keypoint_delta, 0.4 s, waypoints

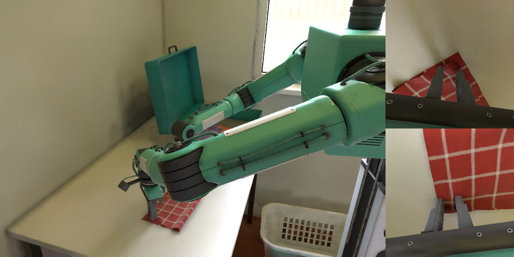R -34 662 1032, 0 100 0, -32 0 -95, 21. L -134 660 807, 0 100 0, -41 0 91, 21. Base. Camera 1443, 0 40 92, 100 -1 0

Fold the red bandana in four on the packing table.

R497507500499499496502499505 L496509499503500496499500504 B500500500
